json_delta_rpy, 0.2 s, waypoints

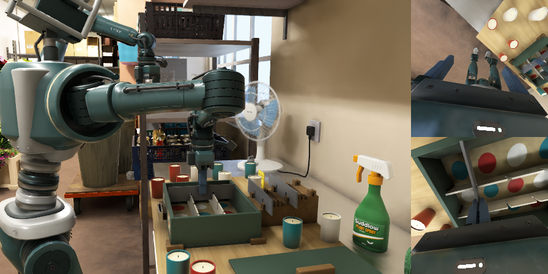R 369 -231 87, 0 0 -100, -46 -89 0, 3. L 395 138 332, 0 0 -100, 0 -100 0, 110. Base. Camera -236 -1016 407, 61 78 -16, 79 -62 1

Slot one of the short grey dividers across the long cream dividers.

{"right": {"position": {"x": -1.1, "y": 0.0, "z": -4.2}, "grip": 0.00}}
